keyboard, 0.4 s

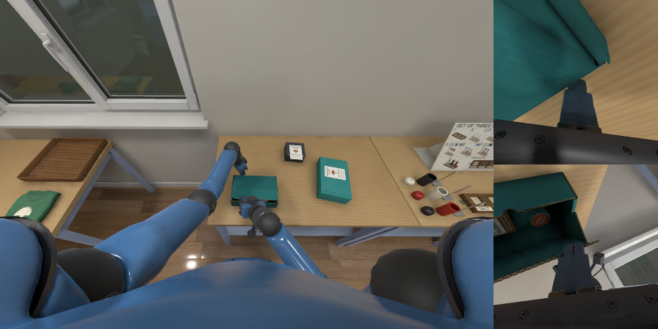R -17 694 292, -40 65 65, -92 -31 -26, 0. L -24 820 509, 21 98 0, -59 13 80, 0. Base. Head 0 55. Camera 889, 0 82 57, 100 0 0

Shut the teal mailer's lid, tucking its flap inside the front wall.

R> f27 i2 q1 z5 L> a1 s2
